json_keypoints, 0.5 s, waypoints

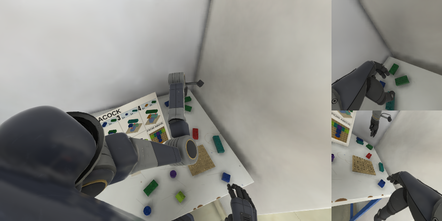R 281 -130 77, 33 10 -94, 90 27 34, 96, tips 15 -12 123, 21 106 124, 4 106 125, -13 107 122, -28 104 102. L 645 265 136, 3 -12 -99, -92 -38 1, 45, tips 15 -17 124, 24 -77 125, 6 -77 125, -10 -40 66, -21 -39 59. Base. Head 33 50. Camera 97 42 711, 54 35 -77, 54 -84 0
{"right": {"points": [242.0, -141.7, 190.2, 229.3, -145.7, 57.6, 333.7, -114.7, 97.4], "thumb": [15.0, -12.0, 123.1], "index": [21.1, 105.7, 124.2], "middle": [4.0, 106.3, 125.3], "ring": [-12.5, 106.7, 121.6], "little": [-28.1, 104.4, 102.2]}, "left": {"points": [641.1, 279.8, 254.8, 615.1, 252.8, 136.2, 675.3, 277.6, 135.3], "thumb": [15.2, -16.8, 124.1], "index": [23.6, -77.3, 125.2], "middle": [6.4, -76.7, 124.9], "ring": [-10.1, -39.9, 65.8], "little": [-21.0, -38.7, 59.5]}, "base": [0.0, 0.0, 0.000], "head": [0.571, 0.874]}

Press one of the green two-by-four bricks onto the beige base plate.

{"right": {"points": [241.8, -141.6, 190.4, 229.2, -145.8, 57.8, 333.6, -114.5, 97.6], "thumb": [14.9, -12.0, 123.1]}, "left": {"points": [687.7, 252.9, 178.3, 655.0, 247.4, 58.4, 719.5, 258.5, 58.2], "thumb": [15.3, -17.0, 124.0], "index": [23.6, -77.3, 125.1], "middle": [6.3, -76.9, 124.9], "ring": [-10.2, -40.1, 66.2], "little": [-21.1, -38.7, 59.5]}, "base": [0.0, -0.1, 0.000]}
